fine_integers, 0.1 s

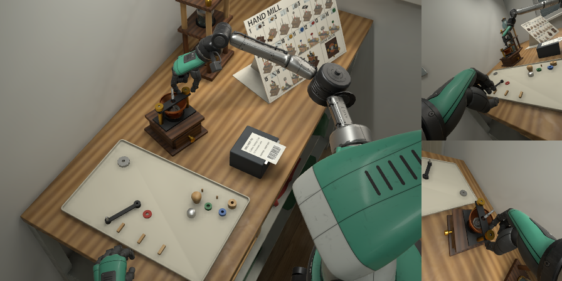R 587 -474 1013, 2 0 -100, 96 28 2, 16, tips 12 26 125, 19 70 126, 7 45 70, -10 42 62, -21 41 56. L 564 85 968, 1 -55 -83, -41 76 -51, 16, tips 15 -32 124, 21 -62 125, 4 -62 125, -13 -63 122, -28 -65 109. Base. Camera 256 473 2004, 16 -61 -78, -97 -25 -1
58716,-47416,101311,18820,24989,250,1609,1183,2642,12457,1904,7018,12551,659,4484,6975,-969,4153,6209,-2124,4070,5612,56428,8515,96828,6079,-28399,8576,1563,1533,-3157,12427,2103,-6230,12501,384,-6209,12526,-1261,-6257,12163,-2779,-6500,10916,0,0,0

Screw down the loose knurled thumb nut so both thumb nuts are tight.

58710,-47423,101313,18825,24986,250,580,-192,3409,12408,3127,6250,12503,658,4481,6893,-975,4152,6173,-2169,4068,5618,56420,8517,96833,6078,-28401,8575,1573,1541,-3136,12431,2103,-6236,12482,386,-6259,12496,-1264,-6312,12168,-2775,-6425,10919,-5,-15,1
